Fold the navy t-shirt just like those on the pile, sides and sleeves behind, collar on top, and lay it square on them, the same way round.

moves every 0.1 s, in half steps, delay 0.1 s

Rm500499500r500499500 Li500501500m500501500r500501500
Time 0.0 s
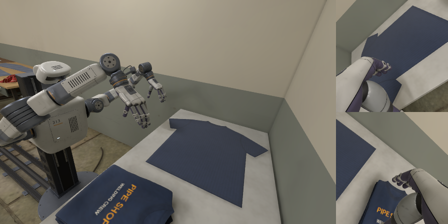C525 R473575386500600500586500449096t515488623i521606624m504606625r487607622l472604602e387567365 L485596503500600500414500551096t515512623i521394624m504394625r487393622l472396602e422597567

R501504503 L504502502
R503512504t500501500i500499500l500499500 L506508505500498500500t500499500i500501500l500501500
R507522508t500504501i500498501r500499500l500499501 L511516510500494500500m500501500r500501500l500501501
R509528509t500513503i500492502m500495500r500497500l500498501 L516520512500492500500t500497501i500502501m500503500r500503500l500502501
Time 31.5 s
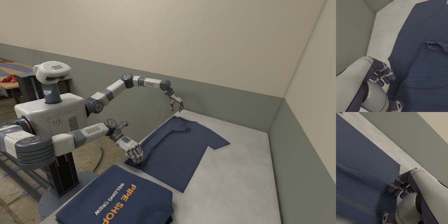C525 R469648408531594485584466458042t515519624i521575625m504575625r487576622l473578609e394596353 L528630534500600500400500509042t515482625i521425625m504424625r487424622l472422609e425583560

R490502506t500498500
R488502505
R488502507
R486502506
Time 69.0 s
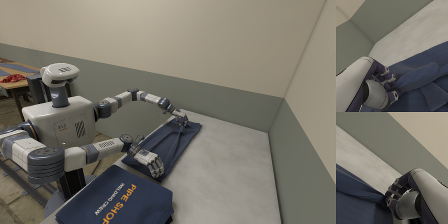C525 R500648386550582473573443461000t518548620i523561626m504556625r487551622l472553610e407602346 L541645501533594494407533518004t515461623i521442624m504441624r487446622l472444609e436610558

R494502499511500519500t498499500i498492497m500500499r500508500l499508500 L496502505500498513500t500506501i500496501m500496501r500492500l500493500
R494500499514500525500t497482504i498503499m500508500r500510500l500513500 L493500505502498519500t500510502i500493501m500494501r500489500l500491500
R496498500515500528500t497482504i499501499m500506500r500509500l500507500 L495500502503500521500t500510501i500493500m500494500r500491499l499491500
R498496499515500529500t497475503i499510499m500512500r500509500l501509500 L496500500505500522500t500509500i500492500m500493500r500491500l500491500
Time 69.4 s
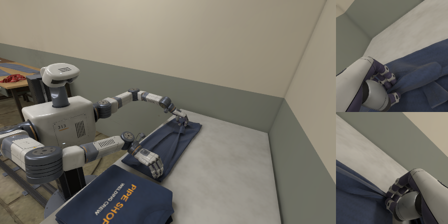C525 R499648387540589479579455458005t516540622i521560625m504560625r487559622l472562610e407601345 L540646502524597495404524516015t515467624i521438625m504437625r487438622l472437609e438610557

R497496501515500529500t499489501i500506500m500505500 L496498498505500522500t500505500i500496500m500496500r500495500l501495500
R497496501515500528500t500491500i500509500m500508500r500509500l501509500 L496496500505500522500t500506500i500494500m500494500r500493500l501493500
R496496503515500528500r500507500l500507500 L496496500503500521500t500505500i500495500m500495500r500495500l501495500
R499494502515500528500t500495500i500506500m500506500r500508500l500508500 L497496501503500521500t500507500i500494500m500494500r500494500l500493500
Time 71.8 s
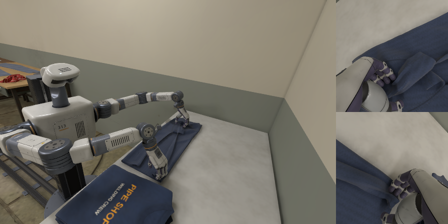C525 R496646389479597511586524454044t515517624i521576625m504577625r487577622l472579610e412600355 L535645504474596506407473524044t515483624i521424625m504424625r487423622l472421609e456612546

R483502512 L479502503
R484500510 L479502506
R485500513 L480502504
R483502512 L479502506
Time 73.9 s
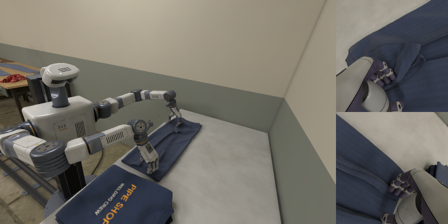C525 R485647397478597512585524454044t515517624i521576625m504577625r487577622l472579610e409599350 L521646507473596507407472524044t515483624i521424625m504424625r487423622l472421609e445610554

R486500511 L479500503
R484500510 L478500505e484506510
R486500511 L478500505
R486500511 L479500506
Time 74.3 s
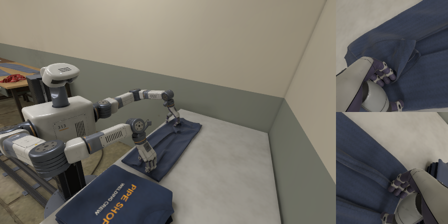C525 R483647399478597512585525454044t515517624i521576625m504577625r487577622l472579610e409599350 L518646507473596507407472524044t515483624i521424625m504424625r487423622l472421609e442610555

R487498509 L479500506
R488496507 L482498505
R491494505 L485494504
R493488505 L488488501
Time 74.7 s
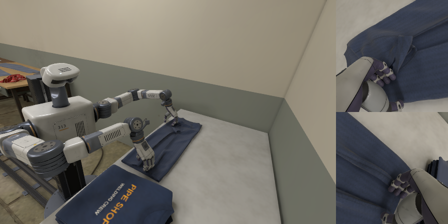C525 R480646401478597512585525454044t515517624i521576625m504577625r487577622l472579610e408598349 L514646508473596507407472524044t515483624i521424625m504424625r487423622l472421609e438611557

R496482505 L488482501
R496476505 L490476502
R496474505 L492472503
R496474503 L495472502
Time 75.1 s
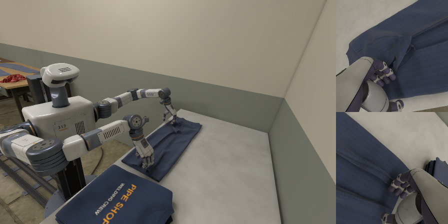C525 R479643402478597512585525454044t515517624i521576625m504577625r487577622l472579610e408596349 L511642509473596507407472524044t515483624i521424625m504424625r487423622l472421609e437611558

R497476501 L496474500
R498484499
R500492500 L498494499
hold
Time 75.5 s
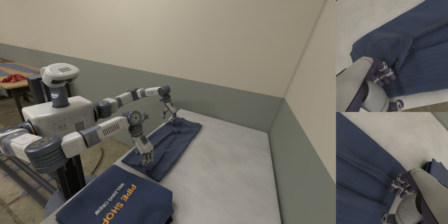C525 R478639402478597512585525454044t515517624i521576625m504577625r487577622l472579610e408594349 L511638509473596507407472524044t515483624i521424625m504424625r487423622l472421609e437611557

hold
hold
R500496500 L500496500
R500486500e498480499 L500486500e503488499
R500470500e498464499 L500470500e500470500
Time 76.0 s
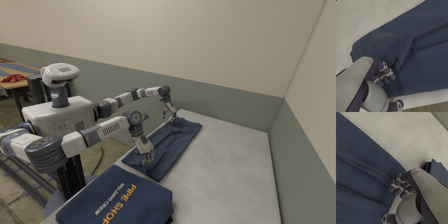C525 R478638402478597512585525454044t515517624i521576625m504577625r487577622l472579610e408594350 L511638509473596507407472524044t515483624i521424625m504424625r487423622l472421609e438611557

R498456499e498450499 L500454500e500454500
R498444499e497448501 L500444500e503452499
R500446500e499452502 L500446500e505458498
R502452501e500456500 L500454500e503458499
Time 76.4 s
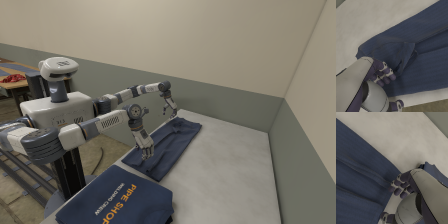C525 R478629402478597512585525454044t515517624i521576625m504577625r487577622l472579610e407586350 L511628509473596507407472524044t515483624i521424625m504424625r487423622l472421609e438604557

R500456500e500454500 L500454500e500454500
R500454500e500454500 L500454500e500454500
R498456499e500456500 L500456500e500456500
R500456500e500458500 L500456500e500456500
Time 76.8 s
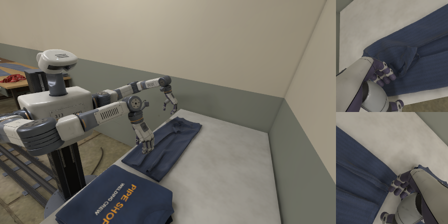C525 R478620402478597512585525454044t515517624i521576625m504577625r487577622l472579610e407577350 L511619509473596507407472524044t515483624i521424625m504424625r487423622l472421609e438595557

R500460500e500458500 L502460501e500458500
R500460500e500458500 L500460500e500458500
R500464500e501460498 L500464500e497458501
R500474500e501468498 L500474500e495460502
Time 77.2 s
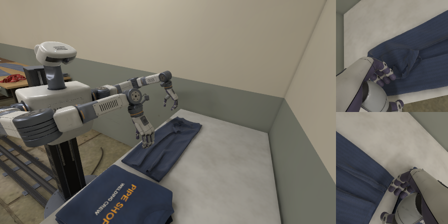C525 R478612402478597512585525454044t515517624i521576625m504577625r487577622l472579610e407568350 L511611509473596507407472524044t515483624i521424625m504424625r487423622l472421609e438587557

hold
hold
hold
hold
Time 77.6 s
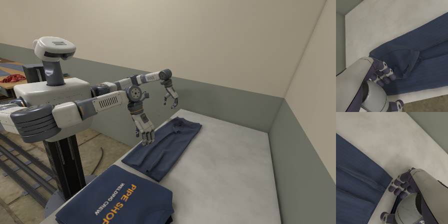C525 R478610402478597512585525454044t515517624i521576625m504577625r487577622l472579610e407565349 L511609509473596507407472524044t515483624i521424625m504424625r487423622l472421609e438582557

hold
hold
B500500508
L500500500 B500500525
B500500543
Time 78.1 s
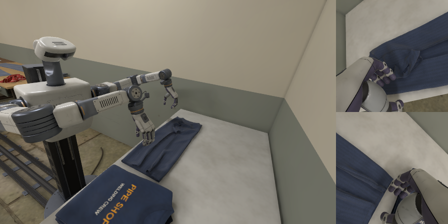C525 R479610403478597512586525455044t515517624i521576625m504577625r487577622l472579610e408564350 L510609511473596507407472523044t515483624i521424625m504424625r487423622l472421609e437582558

B500500554
B500500553
B500500543
B500500525
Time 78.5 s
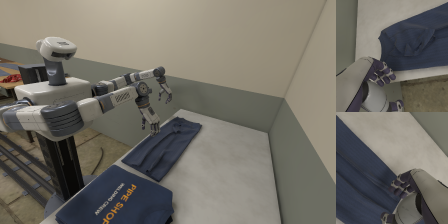C525 R483610423476597508592525468044t515517624i521576625m504577625r487577622l472579610e421564358 L498609534473596503404472509044t515483624i521424625m504424625r487423622l472421609e420582568

hold
hold
hold
hold
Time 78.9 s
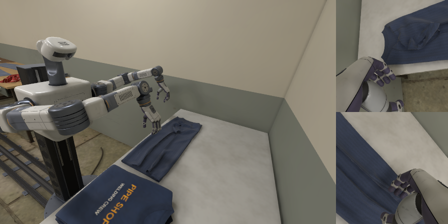C525 R484610426476597507592525471044t515517624i521576625m504577625r487577622l472579610e424564361 L496609537472596502404472506044t515483624i521424625m504424625r487423622l472421609e415582571

hold
hold
R499500502502500501500
R496502505505502503500
R491506509511502505500e500502496
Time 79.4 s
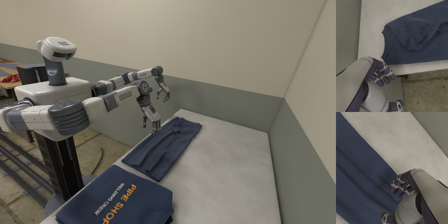C525 R484610426476597508592525471044t515517624i521576625m504577625r487577622l472579610e424565361 L496609537472596502404472506044t515483624i521424625m504424625r487423622l472421609e415582571

R486508515516504508500e499502493
R482508522522506511500e496502489
R477508529526508515500e495504487
R473506533531510518500e496506485
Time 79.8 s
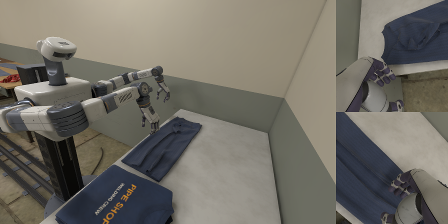C525 R481611429472594518590532471044t515517624i521576625m504577625r487577622l472579610e424565360 L496609537472596502404472506044t515483624i521424625m504424625r487423622l472421609e415582571

R466502537536512522500e494508479
R462498541541516525500e494510477
R460492545548518530500e493510474
R458484549550522534500e493512474
